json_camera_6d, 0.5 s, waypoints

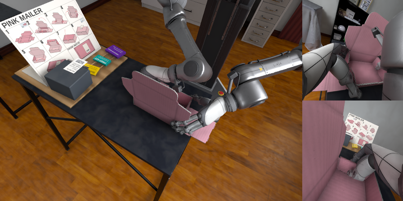R -41 -37 719, -46 60 66, -76 -65 7, 6, tips 16 32 134, 24 54 134, 6 54 133, -12 48 61. L 110 31 665, -76 -6 65, 50 -69 53, 104, tips 7 22 126, 24 -126 127, 7 -125 128, -11 -126 124. Base. Camera 1308, 7 -63 -78
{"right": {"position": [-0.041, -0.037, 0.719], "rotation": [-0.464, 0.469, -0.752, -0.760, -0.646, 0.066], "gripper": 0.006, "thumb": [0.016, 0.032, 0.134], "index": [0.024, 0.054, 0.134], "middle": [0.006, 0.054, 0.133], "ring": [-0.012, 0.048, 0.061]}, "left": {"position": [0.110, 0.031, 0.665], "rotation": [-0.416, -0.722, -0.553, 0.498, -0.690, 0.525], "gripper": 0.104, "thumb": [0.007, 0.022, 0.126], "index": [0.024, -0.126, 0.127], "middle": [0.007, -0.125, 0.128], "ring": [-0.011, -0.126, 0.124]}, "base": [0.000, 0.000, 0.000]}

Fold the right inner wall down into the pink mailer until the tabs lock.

{"right": {"position": [-0.040, -0.024, 0.735], "rotation": [-0.474, 0.433, -0.767, -0.716, -0.697, 0.049], "gripper": 0.000, "thumb": [0.017, 0.052, 0.128], "index": [0.023, 0.049, 0.132], "middle": [0.006, 0.050, 0.131], "ring": [-0.012, 0.047, 0.060]}, "left": {"position": [0.108, 0.031, 0.665], "rotation": [-0.413, -0.727, -0.548, 0.501, -0.684, 0.531], "gripper": 0.104, "thumb": [0.007, 0.022, 0.127], "index": [0.030, -0.121, 0.129], "middle": [0.007, -0.125, 0.128], "ring": [-0.011, -0.126, 0.123]}, "base": [0.000, 0.000, 0.000]}
